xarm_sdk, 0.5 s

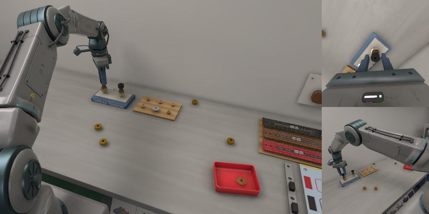R 711 215 918, -1 -1 -100, 71 70 -1, 36. Base. Camera -73 -326 1435, 77 26 -58, 33 -94 3
arm.set_servo_cartesian([711.1, 215.4, 918.0, -179.2, 0.1, 134.5])
arm.set_gripper_position(282)
base.move(0.0, 0.0, 0.0)

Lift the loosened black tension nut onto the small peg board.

arm.set_servo_cartesian([711.6, 214.8, 919.2, -180.0, 0.2, 74.6])
